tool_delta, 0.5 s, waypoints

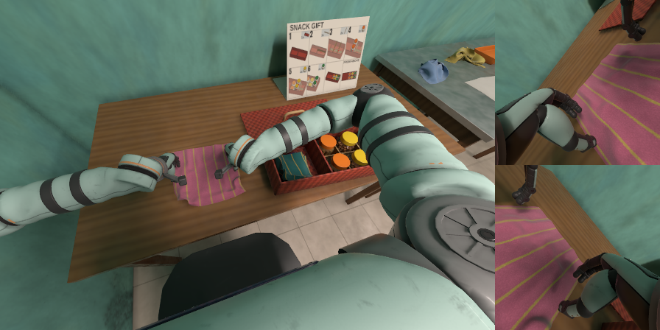R -33 495 305, 0 100 0, -36 0 93, 44, tips 13 11 104, 18 68 105, 4 68 105. L -218 493 260, 0 100 0, 13 0 -99, 43, tips 13 -12 105, 18 -67 105, 3 -68 105. Base. Head -17 52. Camera 543, 3 86 51, 100 -4 0

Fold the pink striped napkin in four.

R504497536500501503501t500499500i500500500m500500500 L499500535500501505501t500500500i500500500m500500500 B500500500
